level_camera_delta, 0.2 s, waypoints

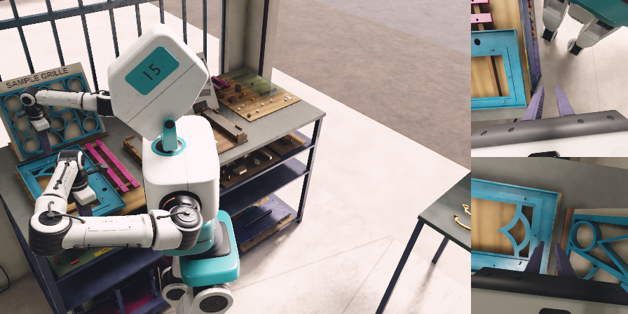R -750 1056 1361, 1 100 0, -63 0 78, 28. L -440 1001 907, 1 100 -1, 69 -1 -72, 28. Base. Camera 1123, 3 61 79, 100 -4 0

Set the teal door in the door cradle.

R499500500500500500500 L486511560501505501500 B500500500
